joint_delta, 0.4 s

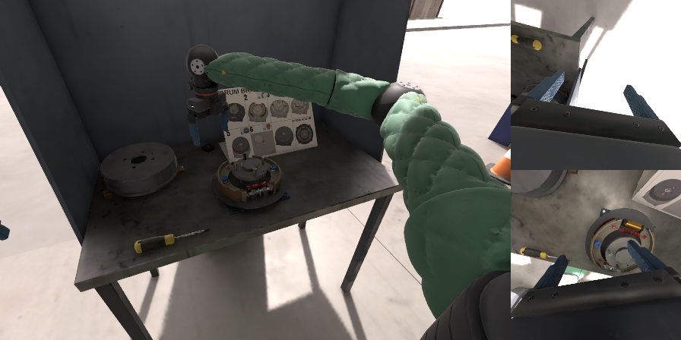R joints 90 48 -81 99 -89 98 28, 806 -252 1039, -1 0 -100, 40 -92 0, 110. L joints 117 66 -110 132 90 -77 59, 612 275 1051, 25 -7 -97, 13 99 -4, 110. Torso joints 626. Base. Head -29 36. Camera 139 -41 1401, 71 -39 -59, -48 -88 0

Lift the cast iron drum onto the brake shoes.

R502379489348476485244500 L441374498482352591609500 B500500500 E501500
